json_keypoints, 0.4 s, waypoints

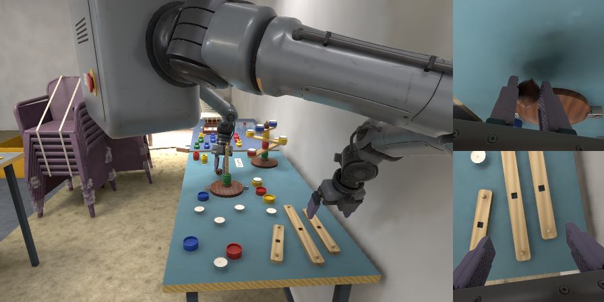R 430 -228 942, 22 39 -89, 87 -50 0, 94. L 467 381 841, -32 -26 -91, 64 -77 0, 29. Base. Camera -167 -584 1336, 54 78 -33, 82 -57 1
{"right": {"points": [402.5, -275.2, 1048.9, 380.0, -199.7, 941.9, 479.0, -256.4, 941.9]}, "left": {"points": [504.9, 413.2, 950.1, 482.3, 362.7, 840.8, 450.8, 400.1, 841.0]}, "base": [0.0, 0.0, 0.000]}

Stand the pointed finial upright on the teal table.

{"right": {"points": [402.1, -275.1, 1048.7, 379.5, -199.6, 941.7, 478.5, -256.2, 941.7]}, "left": {"points": [488.6, 410.3, 969.3, 483.7, 387.3, 850.5, 464.6, 414.1, 850.7]}}
